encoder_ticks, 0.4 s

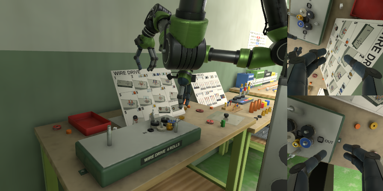R joints -13 -28 123 40 -92 95, 267 -107 138, 0 0 -100, 18 -98 0, 38, tips 0 -28 146, 12 27 147, -12 27 147. L joints -44 13 109 -28 -92 -142, 459 -74 286, 0 1 -100, 100 4 0, 40, tips 0 29 145, 12 -28 146, -12 -28 147. Torso joints 828. Base. Camera -65 609 360, 59 -77 -24, -79 -62 3
1903,1731,3443,2504,1003,3129,38,0,-28,146,12,27,147,-12,27,147,1546,2190,3291,1730,1002,429,40,0,29,145,12,-28,146,-12,-28,147,828,0,0,2048

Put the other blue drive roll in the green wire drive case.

1903,1731,3443,2504,1004,3129,38,0,-28,146,12,27,146,-12,27,147,1533,2362,3057,1775,1099,390,40,0,29,145,12,-28,146,-12,-28,146,828,0,0,2048
